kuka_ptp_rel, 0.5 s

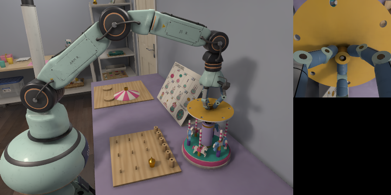R joints 13 42 62 1 70 -161, 614 -143 250, 2 -1 -100, -84 53 -2, 19, tips 0 -16 147, 15 9 147, -16 9 146. Torso joints 304. Base. Camera 198 -738 616, 22 88 -42, 96 -27 -5

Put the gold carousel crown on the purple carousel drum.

PTP_REL {A1 -0.14, A2 2.37, A3 2.83, A4 0.01, A5 -5.21, A6 0.07}
GRIP(4.1)
